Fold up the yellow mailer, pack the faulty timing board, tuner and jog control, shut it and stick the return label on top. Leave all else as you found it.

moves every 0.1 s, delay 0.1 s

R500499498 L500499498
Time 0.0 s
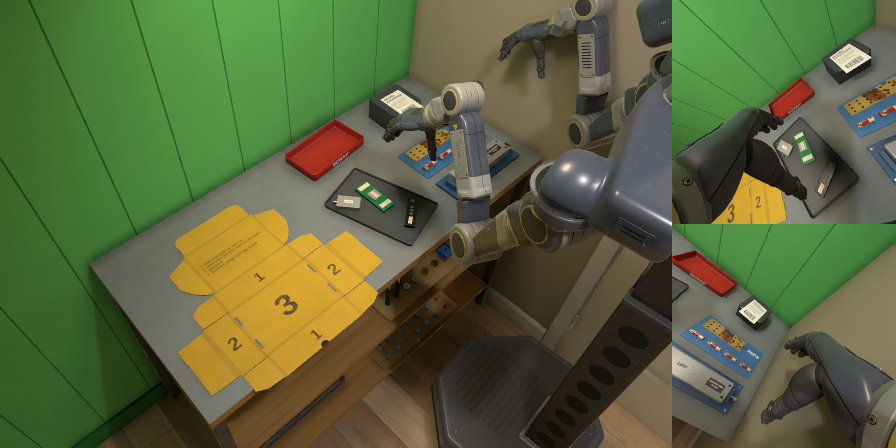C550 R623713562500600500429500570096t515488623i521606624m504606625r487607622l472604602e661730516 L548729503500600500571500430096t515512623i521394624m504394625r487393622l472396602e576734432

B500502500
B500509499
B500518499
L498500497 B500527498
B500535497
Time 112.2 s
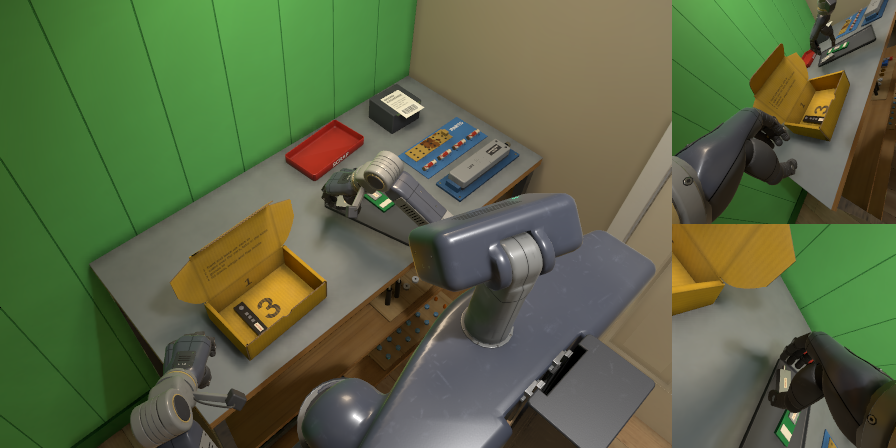C550 R506761483512598517418500558051t515514624i521580625m504580626r487580622l472582609e579755435 L440742366499597526502526403030t515476624i521430626m504431625r487429622l472428609e469759292

R502502515501524500500
R503502515501525500500
R503502515500525500500
R503503515500524500500
R503503516501524500500e486490508
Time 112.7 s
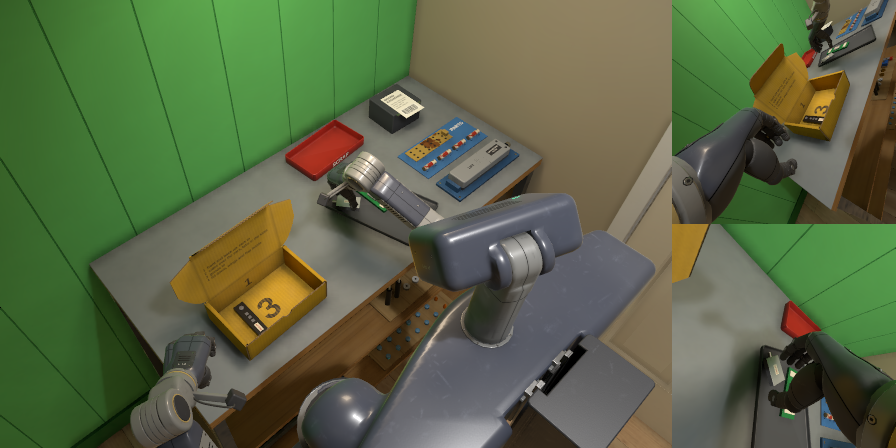C550 R507763491518598509453500588051t515514624i521580625m504580626r487580622l472582609e571752437 L440742366499597526502526403030t515476624i521430626m504431625r487429622l472428609e469759292

R503502516501524500500e485488509
R503502516500524500500e483487508
R503502515500525500500
R504502515500525500500
R503502514501523500500
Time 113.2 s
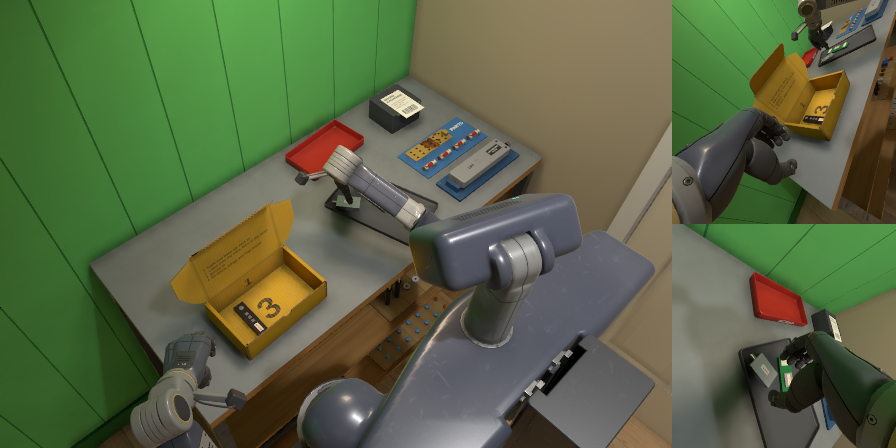C550 R508765500521598500498500600051t515514624i521580625m504580626r487580622l472582609e562745441 L440742366499597526502526403030t515476624i521430626m504431625r487429622l472428609e469759292

R502501509501514500500
hold
hold
hold
R501515501
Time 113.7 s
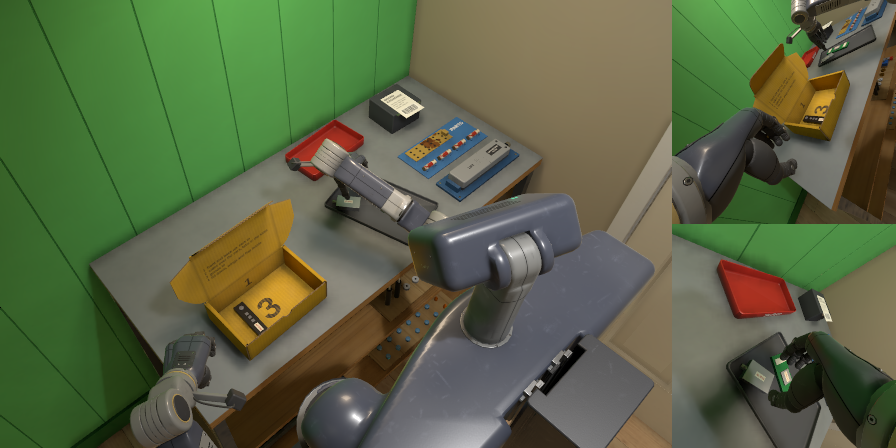C550 R509765503521598497515499599051t515514624i521580625m504580626r487580622l472582609e559743442 L440742366499597526502526403030t515476624i521430626m504431625r487429622l472428609e469759292

R501528502
R501529501
R501523500
R501519499
R501515499
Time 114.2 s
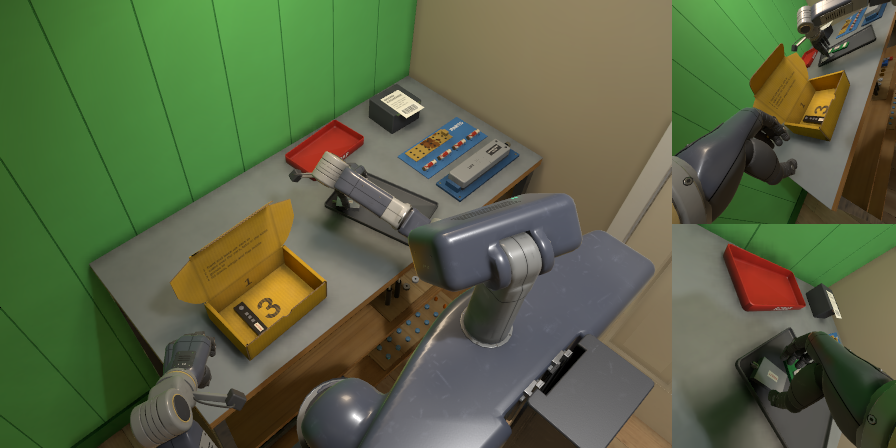C550 R509778504521598497515500599051t515514624i521580625m504580626r487580622l472582609e560747439 L440742366499597526502526403030t515476624i521430626m504431625r487429622l472428609e469759292

R501508499
hold
hold
Rt500504500i500496500m500495500r500496500l500497500
Rt500512500i500488500m500488500r500488500l500489500
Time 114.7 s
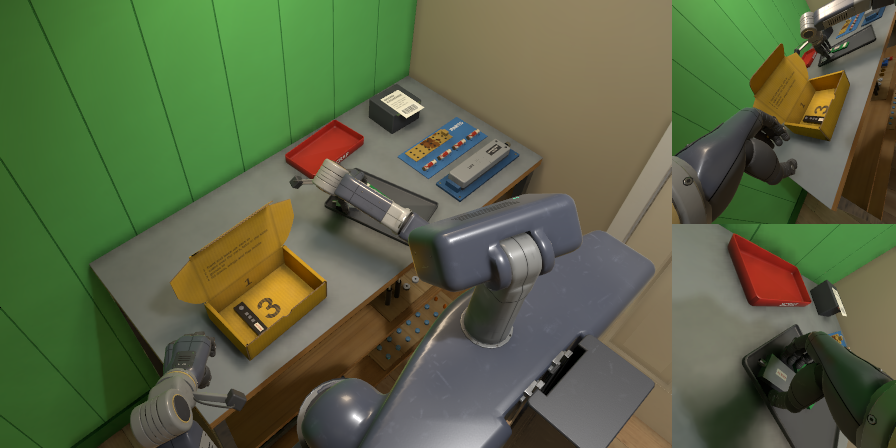C550 R509781504521598498514499599051t515514624i521580625m504580626r487580622l472582609e561748438 L440742366499597526502526403030t515476624i521430626m504431625r487429622l472428609e469759292

Rl500489500
Rt500504500i500499500m500500499r500495500l500495500
Rt501509498i500498499m500499498l500499500
Rt501516496i500495498m500497498r501498499
Ri500493499
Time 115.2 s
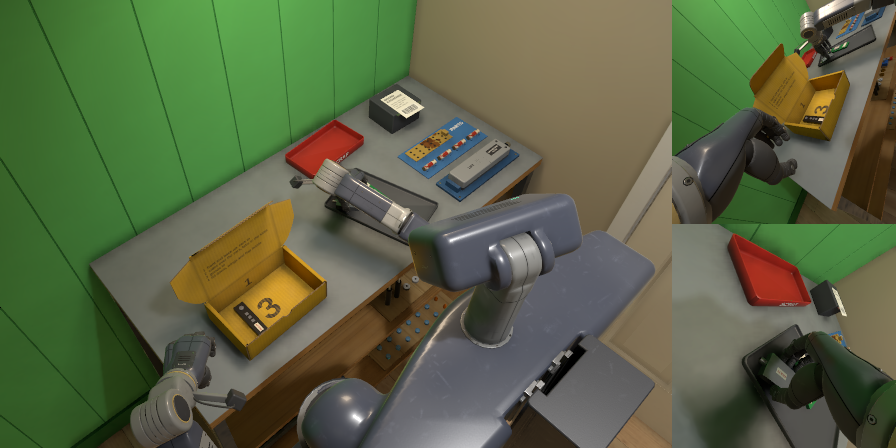C550 R509781504521598498515499599036t516523624i521573625m504573625r487571622l472572609e561748438 L440742366499597526502526403030t515476624i521430626m504431625r487429622l472428609e469759292

Rt500515497i500491499m500493499l500498500
Rt499509498i500493499m500495499r500499500
hold
Rt499510498
Ri500494499
